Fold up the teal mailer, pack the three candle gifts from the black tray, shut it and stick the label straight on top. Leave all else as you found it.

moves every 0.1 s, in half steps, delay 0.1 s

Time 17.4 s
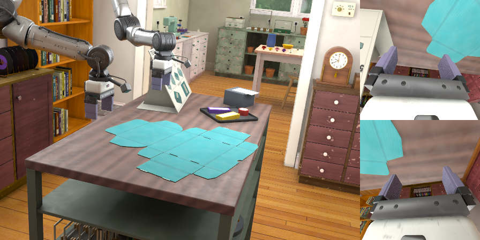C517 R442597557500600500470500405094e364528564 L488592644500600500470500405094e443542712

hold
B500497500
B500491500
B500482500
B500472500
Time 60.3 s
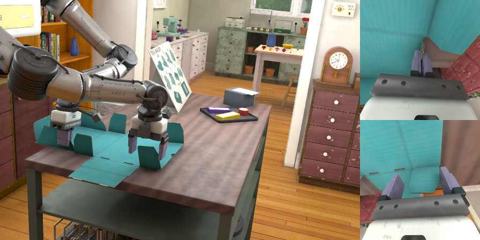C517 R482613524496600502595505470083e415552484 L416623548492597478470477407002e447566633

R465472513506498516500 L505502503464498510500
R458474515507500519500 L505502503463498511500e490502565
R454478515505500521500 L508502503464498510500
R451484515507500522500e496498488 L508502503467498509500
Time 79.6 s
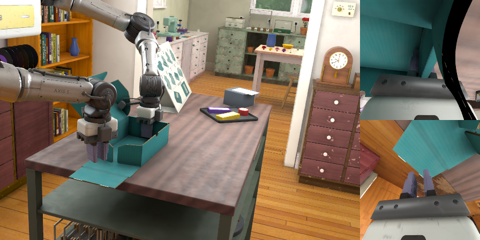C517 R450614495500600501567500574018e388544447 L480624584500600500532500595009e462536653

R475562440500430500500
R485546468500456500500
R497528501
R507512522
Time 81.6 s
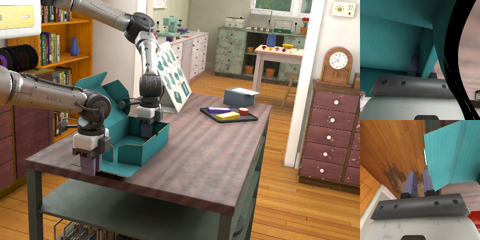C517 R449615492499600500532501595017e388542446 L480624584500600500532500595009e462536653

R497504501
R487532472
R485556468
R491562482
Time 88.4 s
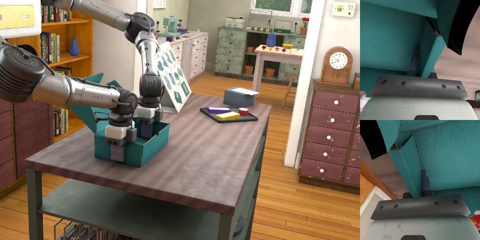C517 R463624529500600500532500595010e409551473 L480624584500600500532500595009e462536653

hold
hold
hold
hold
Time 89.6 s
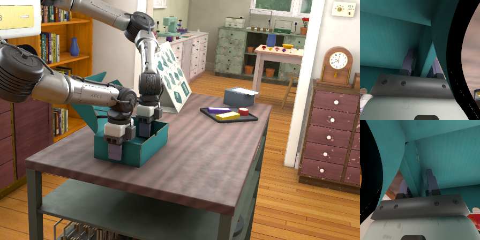C517 R461615530500600500533500595031e410549471 L479618584500600500532500595030e462534654

R497384483498520499500 L503422499e509452518
R491398467500542500500 L503422502500498500535e507454519
R480430451502564501500 L505426511499488502500
R476458438501580503500 L513430521500476500500
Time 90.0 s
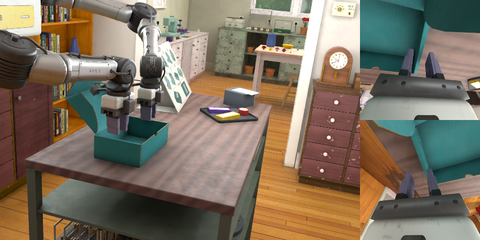C517 R460597524501600501557499582031e407540462 L480603585500600499529500596036e463524659

R477474434499588502500e459492450 L523444535502462501500
R477476434499588502500e458488452 L529458543502452501500
R477474434500588500500e452492453 L532466548500448500500
R476476436500588500500 L531468550500446500500
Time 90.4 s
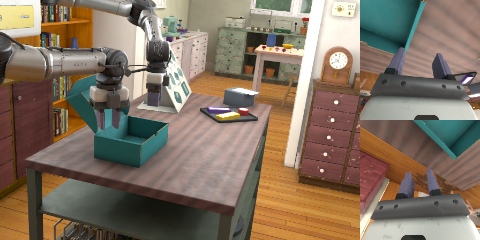C517 R454590508501600500597499523031e398538451 L486592595500600500492500600065e461519667

R476478436499588502500 L531468550500446500500
R478478439499582502500 L530470545500450500500
R488486461500552500500 L520482528500470500500
hold
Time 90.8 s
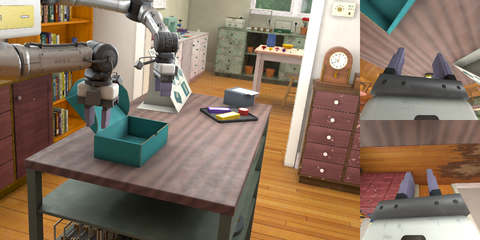C517 R451586498500600500597500476031e389538444 L491586603500600500464500593065e458517674

hold
L500502500500500500500
hold
R500500500
L501500498
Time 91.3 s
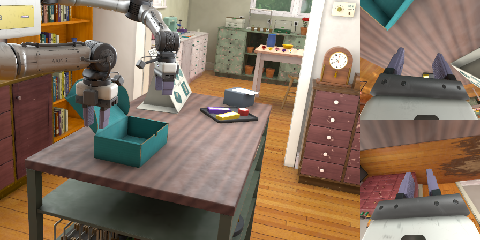C517 R451587498500600500597500477031e389538444 L491587603500600500464500593065e458517674

hold
L501500498
L501500498
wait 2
B500502498
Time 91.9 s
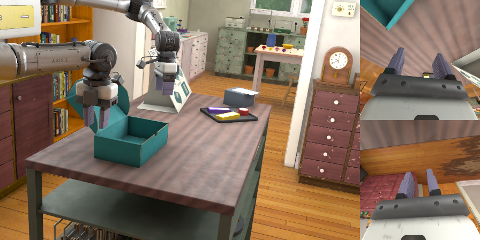C517 R451587498500600500597500477031e389538444 L492587602500600500464500593065e458517674

B500509491
B500520481
B500531469
B499541459
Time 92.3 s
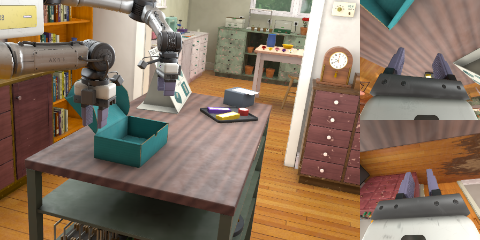C517 R448587500500600500595500470031e384538450 L496587602500600500470500595065e466517675

B497550451
B495557444
B492562439
B489566436
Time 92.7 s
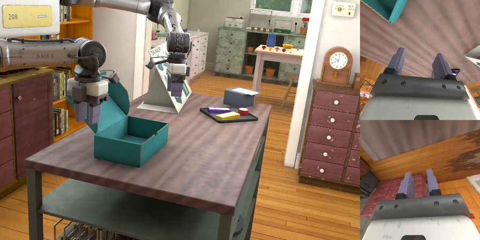C517 R441587507500600500590500457031e369538468 L503587601500600500484500599065e486517678

B486566435
B482565435
L500500500 B480561437
B480555442
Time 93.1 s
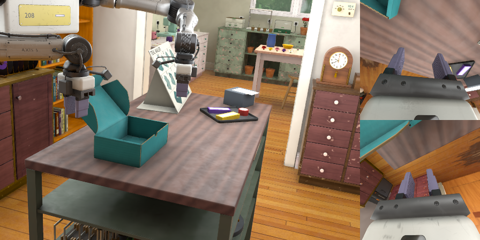C517 R429587521500600500580500440031e351538496 L508587601500600500504500600065e506517679

B480547449
L499500497500500500500 B481539457
B484530466
B488520476
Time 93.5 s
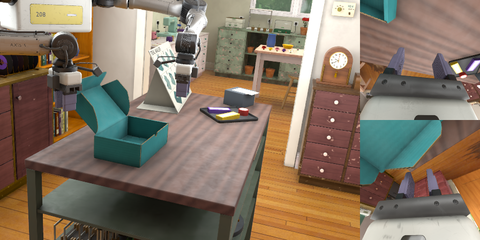C517 R420587532500600500572500430031e339538518 L508587601500600500517500599065e516517679

B494510487
hold
hold
hold
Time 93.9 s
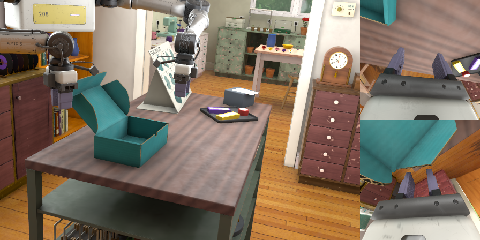C517 R418587533500600500570500429031e337538521 L508587600500600500519500598065e518517678

hold
hold
hold
hold
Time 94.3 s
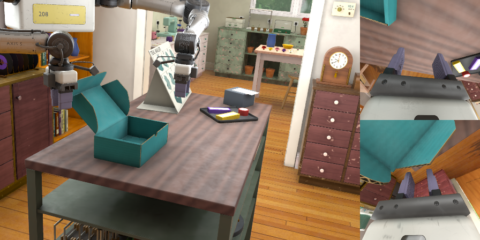C517 R418587533500600500570500429031e337538521 L508587600500600500519500598065e518517678

L539500546500478500497
L581500591500456500500
L602500617500448500500
L598500612500448500500
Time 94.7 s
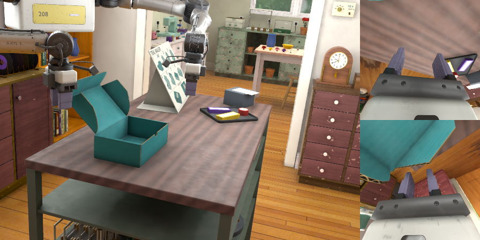C517 R418587534500600500570500429031e337538521 L522587616500600500494500600065e518516694

L596500608501448498500e490482587
L598502609501448498500
L599502610500448500500
L596514608502450501500
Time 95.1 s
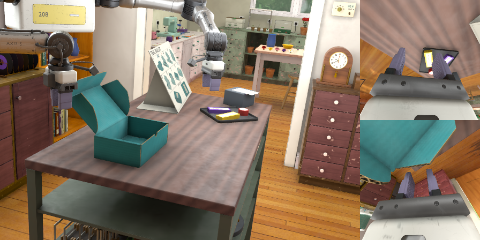C517 R418587534500600500570500429031e337538521 L542587640500600500457500590062e515513712

L584548593500460500500
L570582579501472498500
L556598564501482498500
L544594549501488498500
